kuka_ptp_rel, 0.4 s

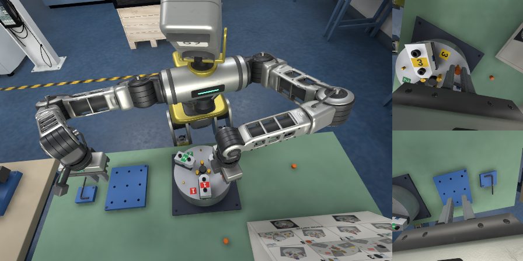R joints 113 94 -88 122 -78 112 41, 290 -401 182, 0 -1 -100, -17 -99 0, 20. L joints 104 14 -95 104 -77 86 5, 358 -12 125, 0 0 -100, 100 10 0, 15. Torso joints 326. Base. Camera 603 -133 757, -58 9 -81, 23 97 -6

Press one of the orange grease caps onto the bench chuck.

L: PTP_REL {A1 -0.39, A2 0.55, A3 -0.11, A4 0.36, A5 -0.48, A6 -0.55, A7 -0.18}
L: GRIP(0.0)
